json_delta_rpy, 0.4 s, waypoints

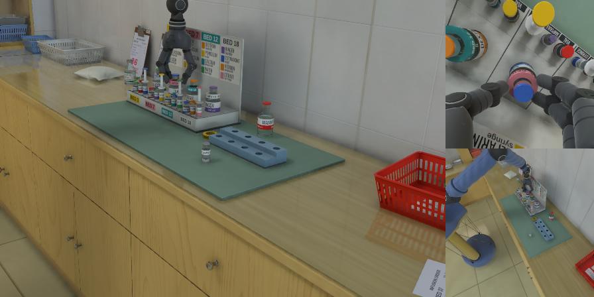R 676 -694 124, 1 0 -100, 21 98 0, 37, tips 0 -28 176, 15 34 178, -15 29 178. Base. Camera -1157 -1157 544, 93 14 -34, 17 -99 4

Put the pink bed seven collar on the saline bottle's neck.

{"arm": {"position": {"x": 0.0, "y": -0.5, "z": -1.4}, "rotation": {"roll": -0.4, "pitch": 0.0, "yaw": 0.8}, "grip": 0.26, "thumb": {"thumb_x": 0.0, "thumb_y": -1.6, "thumb_z": 0.0}, "index": {"index_x": 0.0, "index_y": 1.7, "index_z": 0.0}, "middle": {"middle_x": 0.0, "middle_y": 1.7, "middle_z": 0.2}}}
